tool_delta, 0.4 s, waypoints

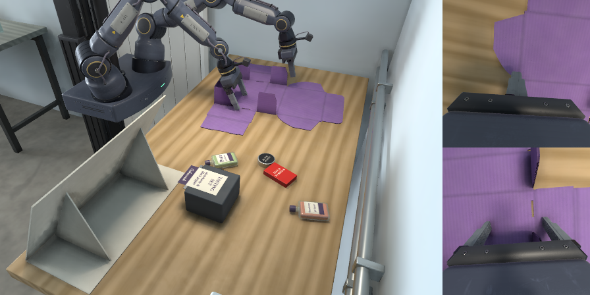R 79 671 1154, 40 91 -13, -30 0 -95, 109. L 309 628 1299, 26 96 -9, -31 0 -95, 0. Base. Camera 1459, 0 62 78, 100 0 0

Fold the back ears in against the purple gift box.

R492501514499501501501 L479500490500501500500 B500500500
